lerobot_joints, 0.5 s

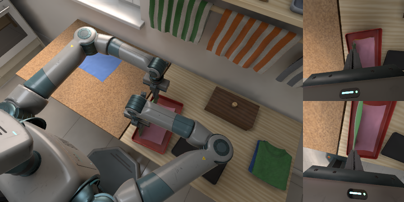R joints 82 28 -83 134 -93 97 -89, 407 -82 916, 0 0 -100, 25 -97 0, 2. L joints 93 11 -96 90 93 -85 93, 598 -33 916, 0 0 -100, 25 -97 0, 2. Torso joints 669. Base. Camera 236 -300 1779, 33 27 -90, 63 -78 -1
{"right_j1.pos": 82.3, "right_j2.pos": 28.1, "right_j3.pos": -83.0, "right_j4.pos": 134.3, "right_j5.pos": -92.8, "right_j6.pos": 97.2, "right_j7.pos": -88.8, "right_grip.pos": 2, "left_j1.pos": 93.4, "left_j2.pos": 11.0, "left_j3.pos": -95.9, "left_j4.pos": 90.1, "left_j5.pos": 93.2, "left_j6.pos": -84.9, "left_j7.pos": 93.2, "left_grip.pos": 2, "t1.pos": 669.0, "forward.pos": 0.0, "left.pos": 0.0, "turn_left.pos": 0.0}

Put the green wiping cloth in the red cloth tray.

{"right_j1.pos": 79.6, "right_j2.pos": 32.7, "right_j3.pos": -84.5, "right_j4.pos": 134.5, "right_j5.pos": -96.7, "right_j6.pos": 96.0, "right_j7.pos": -93.3, "right_grip.pos": 2, "left_j1.pos": 91.1, "left_j2.pos": 7.2, "left_j3.pos": -96.6, "left_j4.pos": 85.4, "left_j5.pos": 91.4, "left_j6.pos": -83.7, "left_j7.pos": 92.6, "left_grip.pos": 2, "t1.pos": 669.0, "forward.pos": 0.1, "left.pos": -0.1, "turn_left.pos": 0.0}
